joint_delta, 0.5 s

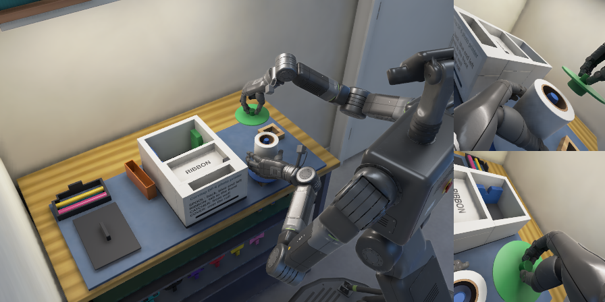R joints 62 14 -42 87 37 -90 24, 577 -52 246, 0 0 -100, 94 34 0, 14, tips 15 32 124, 24 60 126, 7 61 125, -10 42 56, -22 42 51. L joints 21 17 -63 108 -43 -70 150, 476 -9 127, 73 -61 -31, -64 -77 0, 96, tips 15 12 123, 21 -106 124, 4 -106 125, -13 -107 122, -28 -104 102. Torso joints 360. Base. Camera -230 920 1222, 51 -53 -68, -73 -69 -1

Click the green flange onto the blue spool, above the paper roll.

R461508488685535413551487t502520493i499491496m499490496r499502499l500500500 L500500500498500500501500 B500500500
